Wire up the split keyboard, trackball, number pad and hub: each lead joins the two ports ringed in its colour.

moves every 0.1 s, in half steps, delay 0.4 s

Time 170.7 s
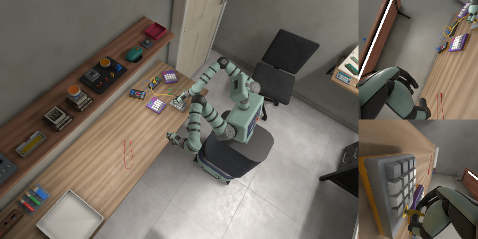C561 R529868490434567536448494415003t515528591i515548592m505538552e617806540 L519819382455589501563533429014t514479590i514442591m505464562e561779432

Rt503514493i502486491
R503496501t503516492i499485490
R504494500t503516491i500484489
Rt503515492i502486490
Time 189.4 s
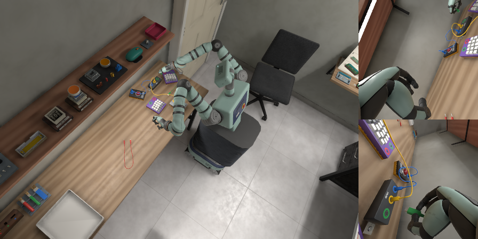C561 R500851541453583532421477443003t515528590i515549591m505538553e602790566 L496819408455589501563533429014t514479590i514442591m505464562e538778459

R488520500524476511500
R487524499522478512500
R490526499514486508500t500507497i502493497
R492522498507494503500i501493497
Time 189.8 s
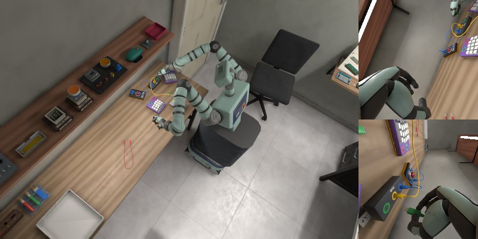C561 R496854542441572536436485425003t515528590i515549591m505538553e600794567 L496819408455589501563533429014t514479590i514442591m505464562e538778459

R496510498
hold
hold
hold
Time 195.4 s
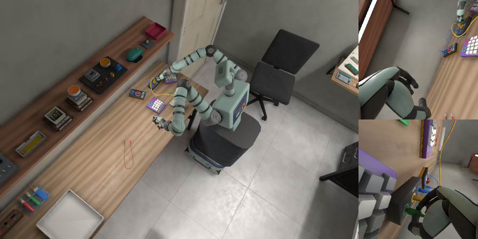C561 R492867542435566539447498415003t515528590i515549592m505538553e594803565 L496819408455589501563533429014t514479590i514442591m505464562e538778459

R506500501t503517491i504484490
R507504503i504484489
R505508504
R504512502499500498500i504483489
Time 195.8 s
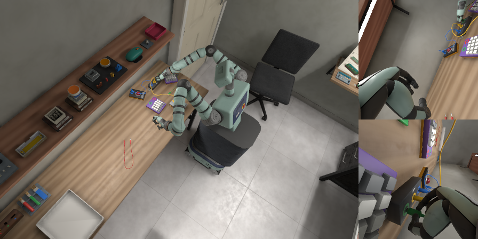C561 R492867542435566539447498415003t514528590i515549592m505538553e594803565 L496819408455589501563533429014t514479590i514442591m505464562e538779459

R505516504
R503516505
R503512505
hold
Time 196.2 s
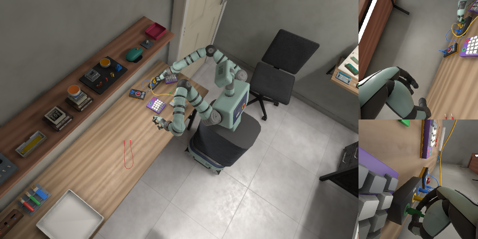C561 R492868542435565539447498415003t515528590i515549592m505538553e594804566 L496819408455589501563533429014t514479590i514442591m505464562e538779459

hold
R500510504
R499514503
R499516503
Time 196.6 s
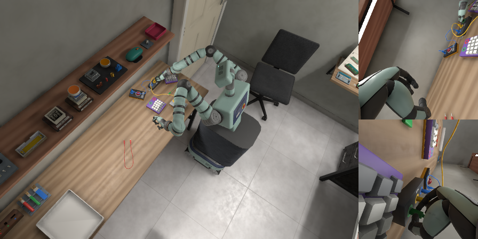C561 R493870542436566538447498415003t514528590i515549592m505538553e594805566 L496819408455589501563533429014t514479590i514442591m505464562e538779459

R501514502
R502514503
hold
hold
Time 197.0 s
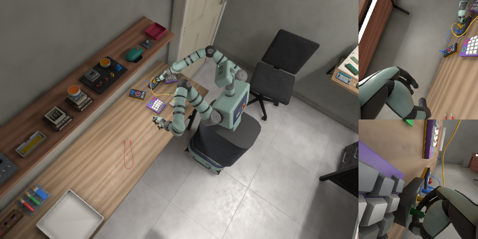C561 R492870542436566538447498415002t513529590i515549592m505538553e593806566 L496819408455589501563533429014t514479590i514442591m505464562e538779459

R504504502t503515492i503485490
R504496502t503507496i502493495m500499504
R504494502t502498500i500503498m500500505
R504494502t501494501i499507499m500498507
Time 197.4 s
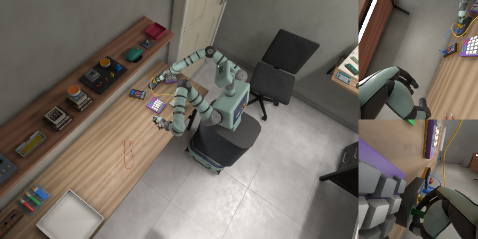C561 R492871542435566539447498415002t513529590i515549592m505538553e593807566 L497819408455589501563533429014t514479590i514442591m505464562e538779459

R504494500t500493502i498507501m500499506
R506492499t500494501i498506501m500500505
R510488496t500498500i499502501
R516482492t500498499i500503500
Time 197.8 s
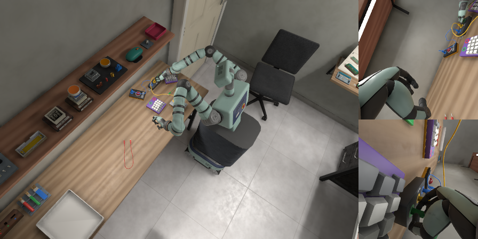C561 R492870542436567538447498415003t514528590i516551591m505537557e593805566 L496819409455589501563532429014t514479590i514442591m505464562e538779459

R526474486
R535466480i500501500
R538456481t500499500
R534450483
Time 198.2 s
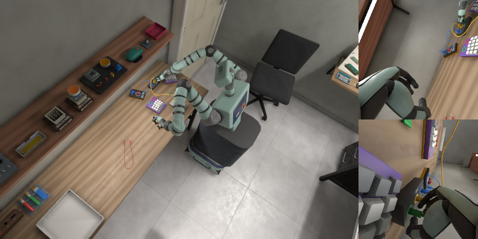C561 R493869541436566538447498415012t514522591i514557592m505537562e594804566 L496819408455589501563533429014t514479590i514442591m505464562e538778459

R523454488
R513464494
R506478499
hold
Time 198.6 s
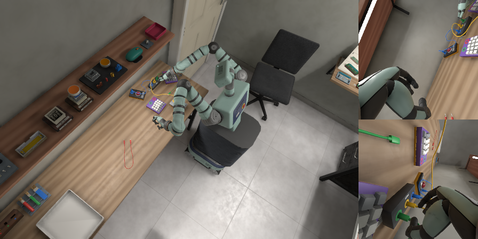C561 R500861537436566539447498415014t514521590i514558592m505537563e598798568 L496819408455589501563533429014t514479590i514442591m505464562e538778459

hold
hold
R502482499
R503464501
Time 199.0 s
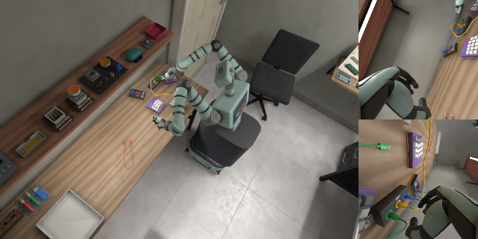C561 R502854536436566539447498415014t514521590i514558592m505537563e601790566 L496819408455589501563533429014t514479590i514442591m505464562e538778459

R504446500
R504434500
R503430501
R503434501
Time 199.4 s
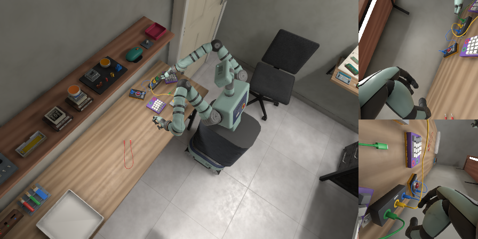C561 R502852536436566538447498415014t514521590i514558592m505537563e601789565 L496819409455589501563533429014t514479590i514442591m505464562e538778459

R503448501
R503466501
R504484502
hold
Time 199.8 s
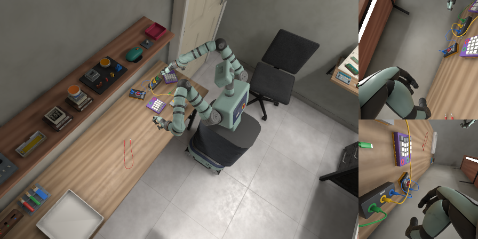C561 R502839536436566538447498415014t514521590i514558592m505537563e605777556 L496819408455589501563533429014t514479590i514442591m505464562e538778459

hold
hold
hold
hold
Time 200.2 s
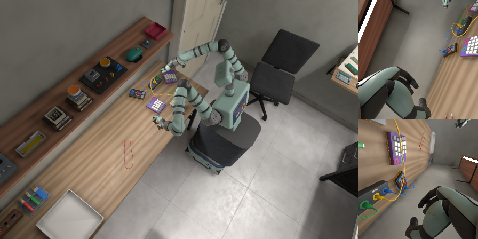C561 R502833536436566538447498415014t514521590i514558592m505537563e607770547 L496819408455589501563533429014t514479590i514442591m505464562e538779459

R504498500498500501500
R506502494492502498500
R508508486480506494500
R510512475466510491500
R514516465452516488500
R516518454439520482500e489518516
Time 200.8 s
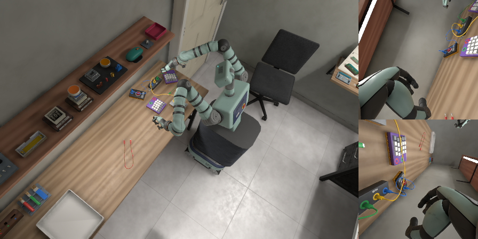C561 R502833536436566538447498415014t514521590i514558592m505537563e607771548 L496819408455589501563533429014t514479590i514442591m505464562e538778459

R522516444426522476500e486520516
R523512436412526468500e488522519
R524504429401532463500e487524520
R523494424391534455500e486528523
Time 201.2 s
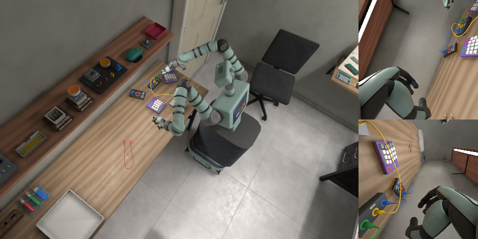C561 R504836531444579525440481422014t514521590i514558592m505537563e606772549 L496819408455589501563533429014t514479590i514442591m505464562e538779459

R523480427381536449500e488532529
R518466434372538443500e489534531
R513454445365538436500e488532526
R506444461357536427500e489538531
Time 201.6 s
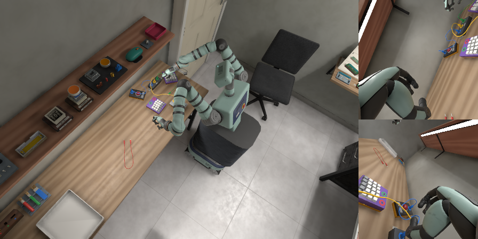C561 R508840515465591478419459459014t514521590i514558592m505537563e605776553 L496819408455589501563533429014t514479590i514442591m505464562e538779459

R500440481352536423500e492542536
R495442503346534417500e495542536
R489450524343530415500e493544535
R485464540338528415500e497546537
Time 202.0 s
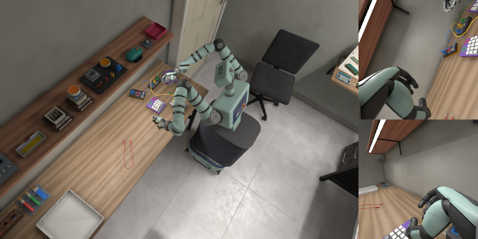C561 R512832498481547414402490516014t514521590i514558592m505537563e603781559 L496819409455589501563533429014t514479590i514442591m505464562e538778459

R486482553336526416500e498546534
R488502560336522419500e500548538
R495518560335522422500e503548536
R503536554336522423500e506544532
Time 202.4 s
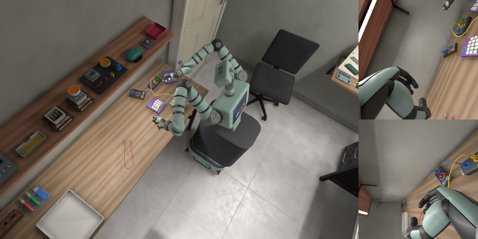C561 R509817498457457421426568503014t514521590i514558592m505537563e602789566 L496819408455589501563533429014t514479590i514442591m505464562e538778459

R512546545338522429500e507544531
R520550535344524435500e509544530
R528552525350526441500e510542527
R534548516356530444500e513536525
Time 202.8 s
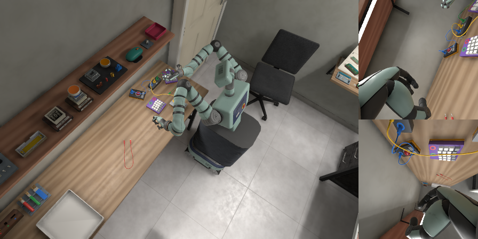C561 R505817513413450504465554423014t514521590i514558592m505537563e603798574 L496819408455589501563533429014t514479590i514442591m505464562e538778459

R538544507366532447500e511536521
R539538502375534451500e513534520
R539532499384534455500e516530521
R538526497396534459500e516524518
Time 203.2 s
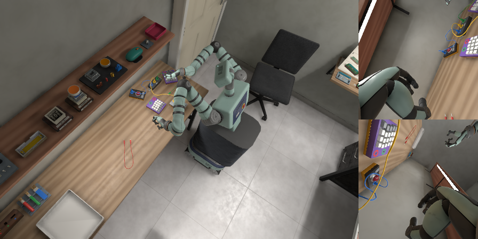C561 R508831523412531536455466418014t514521590i514558592m505537563e605807580 L496819408455589501563533429014t514479590i514442591m505464562e538779459

R537522495407534461500
R535514495418532464500
R531512497430530468500
R528510496443526472500
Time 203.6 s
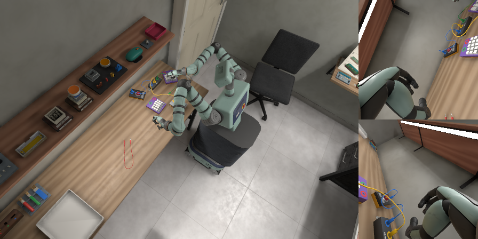C561 R517841522440580497421440486014t514521590i514558592m505537563e609813585 L496819408455589501563533429014t514479590i514442591m505464562e538778459

R524508497455522477500
R520504497465518482500
R515502498477514486500
R509498499487508491500
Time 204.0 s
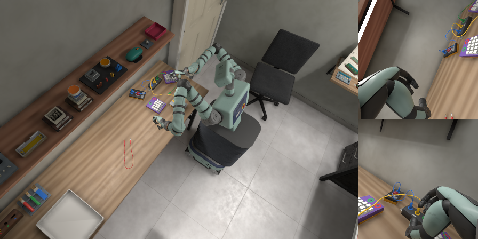C561 R525846520457580458412472537014t514521590i514558592m505537563e612819588 L496819409455589501563533429014t514479590i514442591m505464562e538778459

R504496500
R503496501498500501500
hold
hold
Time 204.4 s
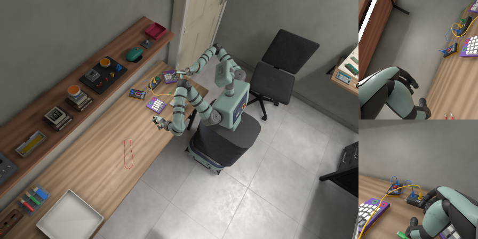C561 R529847519461572442416498554014t514521590i514558592m505537563e613820589 L496819409455589501563533429014t514479590i514442591m505464562e538778459

R503530498
R503564498
R503586501
R502594499502500499500
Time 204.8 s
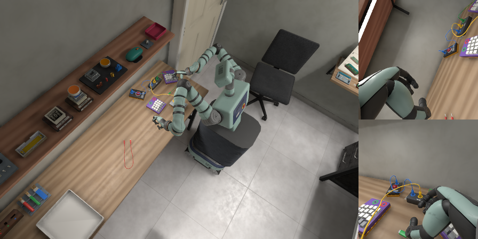C561 R529847519461570441417500555014t514521590i514558592m505537563e613821590 L496819409455589501563533429014t514479590i514442591m505464562e538778459

R503578498
R503550498
R503522501
R503504501
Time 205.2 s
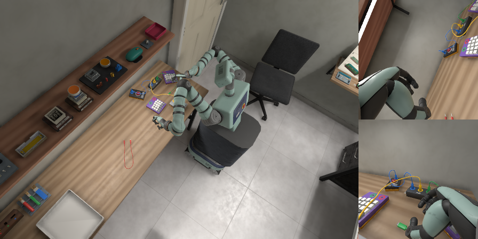C561 R529860519461571441416500555014t514521590i514558592m505537563e613830590 L496819408455589501563533429014t514479590i514442591m505464562e538779459

hold
hold
R494502490t500502500i500498500
R484506482i500497499m500500499e476506484
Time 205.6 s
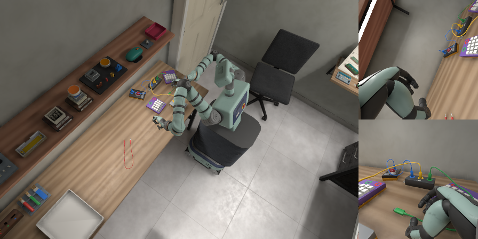C561 R529872519461571441417500555014t514521590i514558592m505537563e613839589 L496819409455589501563533429014t514479590i514442591m505464562e538778459

R478510476500504500500i500498500e469510477
R476514473500508500500t500502499i500497499e468518471
R474518474500508500500t500501500i500499500e468522468
R479520478498508501500i500501500m500500501e475524471
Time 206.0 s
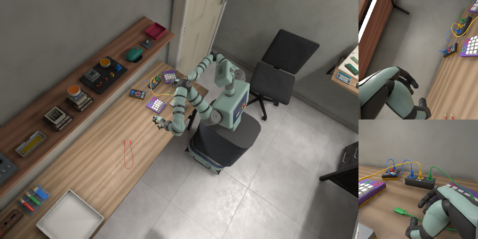C561 R529873518461571441416500555014t514521590i514558592m505537563e612840588 L496819409455589501563533429014t514479590i514442591m505464562e538778459

R487518487i500501500
R494514494501502502500t500499500
R499508498
R502504499t500502500i500498500
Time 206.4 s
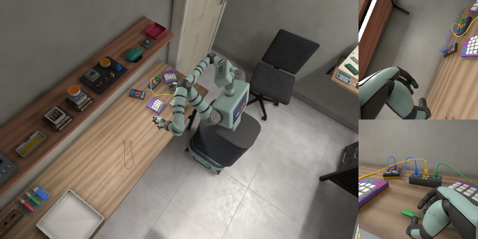C561 R523877513459571443419501558010t514523590i514555591m505537562e606843583 L496819408455589501563533429014t514479590i514442591m505464562e538779459

Rt500504501i500496501
hold
Ri500496500
R502502499498500501500t499502500i500495500
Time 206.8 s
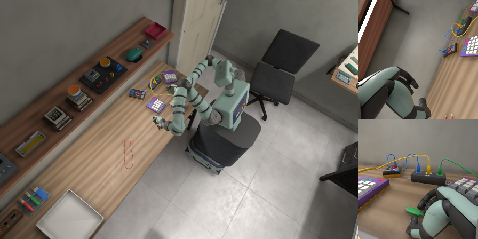C561 R521880511457571444420500560011t515523590i515556591m505537563e604846580 L496819408455589501563533429014t514479590i514442591m505464562e538778459

Rt499502500
Rt499497500i501496501
Rt499499500i500499500
R504502500497500499500t499503498i500496498m500500498
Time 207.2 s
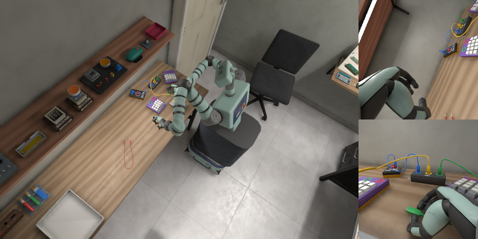C561 R521880511457571444420500560006t516526591i515553591m505537563e604846580 L496819409455589501563533429014t514479590i514442591m505464562e538779459

R504496500t500507497i501494497m500500497
R504488500t500507497i501493497
R502476499t500507497m500500497
R502468499t500505498i501495498m500500497
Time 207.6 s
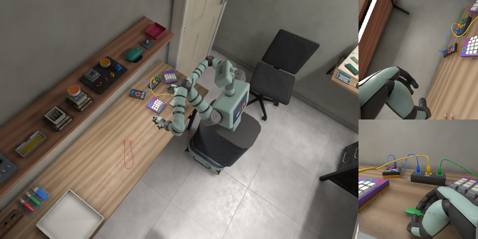C561 R520880511457570444420499561004t516526590i516550592m505537562e604847580 L496819409455589501563533429014t514479590i514442591m505464562e538779459

R504460500t500503499i501497499
R503456501m500500497
R503470501
Rm500500498e498488501
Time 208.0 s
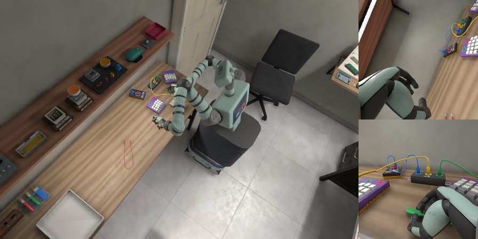C561 R520878511457570443420500561003t515528590i515549591m506537559e604846580 L496819409455589501563533429014t514479590i514442591m505464562e538779459

R502496499
hold
hold
hold
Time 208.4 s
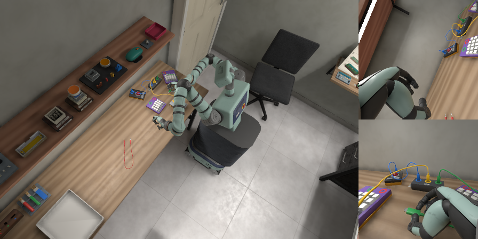C561 R521871511457570443420500561003t515528590i516549591m506537556e603841581 L496819408455589501563533429014t514479590i514442591m505464562e538778459

R502474499t500505498i500495498
R498448497501498502500i500494497m500501499
R492422491507494500500t501506497i501494497m500501498
R485402488514490500500
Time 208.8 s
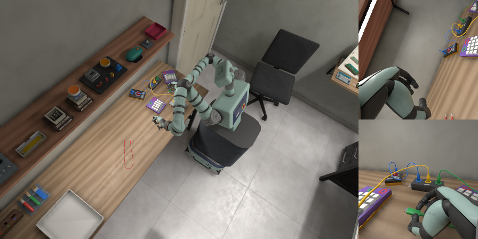C561 R521871511457570443420500560003t515528590i516549591m506537555e603840581 L496819408455589501563533429014t514479590i514442591m505464562e538778459

R482406483520484502500e481422481
R480418479525478503500
R478432481528476504500
R479444482527476505500
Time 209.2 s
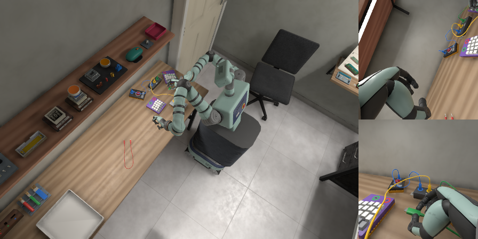C561 R519858510459572444419498558003t515528590i515549592m506538554e601834580 L496819409455589501563533429014t514479590i514442591m505464562e538778459

R479452482527476505500
R479460482528476506500
R479466482528476506500
R481472481528478506500
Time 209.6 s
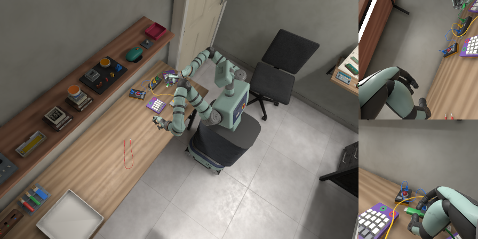C561 R514842506465581453410486542003t515528590i516549592m506538553e597818575 L496819408455589501563533429014t514479590i514442591m505464562e538779459

R481476481529478508500
R481480481529478508500
R481484481528478506500
R481488481528478506500
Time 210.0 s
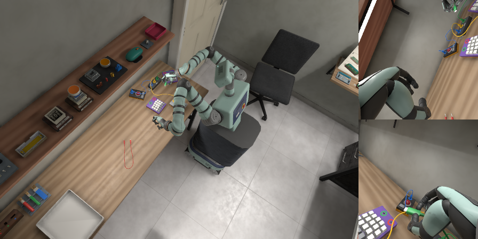C561 R509835502470589465405476521003t515528590i516549592m506538553e594811569 L496819408455589501563533429014t514479590i514442591m505464562e538779459

R481490481527478509500
R481492481528478511500t500507497i501493496
R484496482528478511500t500506498i501493497
R484498482528478511500t500507497
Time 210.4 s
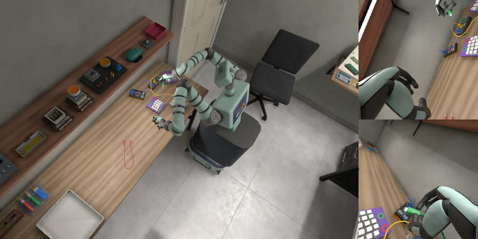C561 R504832498470593480405469499003t515528590i516549592m506538553e591808562 L496819408455589501563533429014t514479590i514442591m505464562e538778459

R484502482528478511500t500506498
R484506482530478510500t500507497
R482508483528480511500
R482510483528480511500i501493496
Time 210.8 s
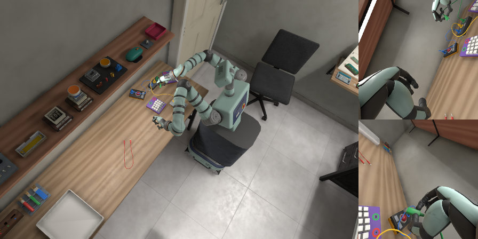C561 R499831494466594495409465476003t515528590i516549592m506538553e587808556 L496819408455589501563533429014t514479590i514442591m505464562e538778459

R484514482528480511500i501494496
R485516483528480511500
R485520483529480512500
R487526482529480512500
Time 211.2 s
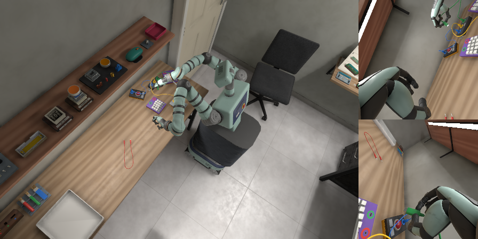C561 R494833491458590509418467454003t515528590i516548592m506538553e585808550 L496819408455589501563533429014t514479590i514442591m505464562e538778459

R487530482527482514500i500494497
R486534485527482514500e493514478
R486542485529482512500t501507497e491520475
R486550485529482512500e492532476
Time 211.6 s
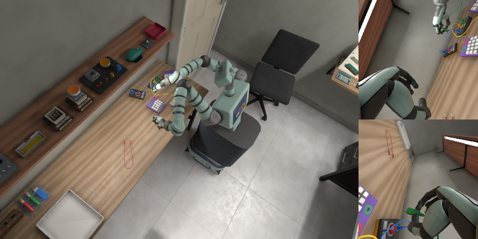C561 R490838487448583521429473435003t515528590i517548592m506538553e583811544 L496819408455589501563533429014t514479590i514442591m505464562e538778459

R489564486525484513500e491542478
R491570489521486511500
R495558492513492506500
R500538496
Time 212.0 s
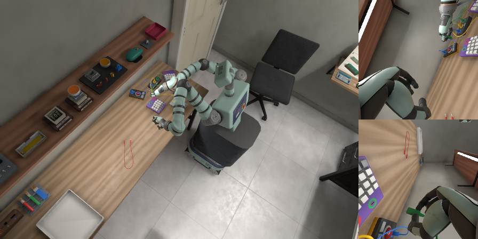C561 R485847484437572530442482421003t515528590i516548592m506538553e581814539 L496819408455589501563533429014t514479590i514442591m505464562e538779459

R503518498
hold
hold
hold
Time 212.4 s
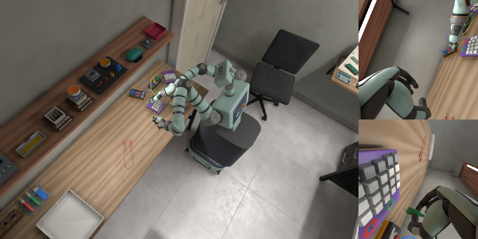C561 R482860481430563534449490414003t515528590i515548592m506538553e579823535 L496819408455589501563533429014t514479590i514442591m505464562e538778459

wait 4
R504504500507498500500
R504514500513494501500
R503518498510496501500
R503514498504498500500
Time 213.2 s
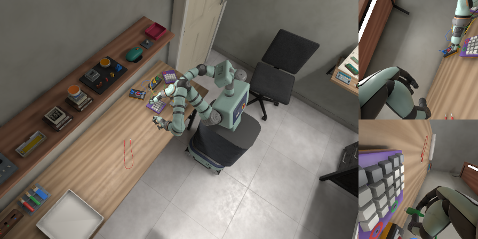C561 R482862481430564534449490414003t515528590i515548592m506538553e579825535 L496819408455589501563533429014t514479590i514442591m505464562e538778459

R504506500
hold
hold
R504496502
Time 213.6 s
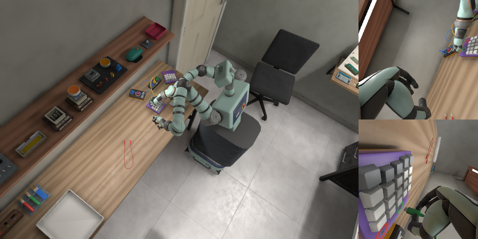C561 R482866481429561536452495413003t515528590i515548592m506538553e579826533 L496819408455589501563533429014t514479590i514442591m505464562e538778459

R504498502
R504500502
R503504501500502500500
R503504501
R503504501
R504502500
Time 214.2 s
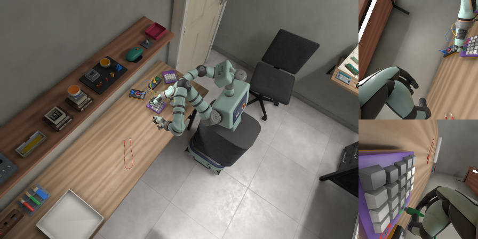C561 R482866481429561536452496412003t515528590i515548592m506538553e579826533 L496819408455589501563533429014t514479590i514442591m505464562e538778459

Rt501508497i501492496
Rt501509496i501491495
Rt501511495i502490494
Rt502512494i503489493
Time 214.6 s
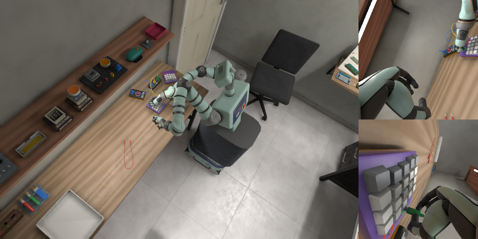C561 R482868481430561536451496413003t515528590i515549592m506538553e579827533 L496819408455589501563533429014t514479590i514442591m505464562e538778459

Rt502514493i503488492
Rt502515492i503486491
R503500501t502517491i503485491
R504504502i503485490
